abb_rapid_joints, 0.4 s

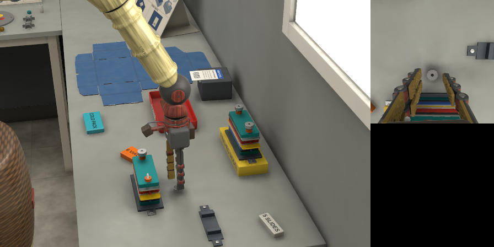R joints -1 27 39 84 0 28 -2, 600 11 50, 1 0 -100, 6 -100 0, 44. Torso joints 292. Base. Camera 361 -1373 1059, 16 84 -51, 98 -19 -1
MoveAbsJ [-1.1,27.4,39.4,84.1,0.0,28.3,-2.1], vmax, fine, tool0;
g_MoveTo 44.2;
Set_torso [292.4];
Set_base [0.0,0.0,0.0];

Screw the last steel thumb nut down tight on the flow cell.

MoveAbsJ [-1.1,30.1,40.1,82.6,-0.2,26.6,-1.9], vmax, fine, tool0;
g_MoveTo 19.2;
Set_base [0.1,0.0,0.0];
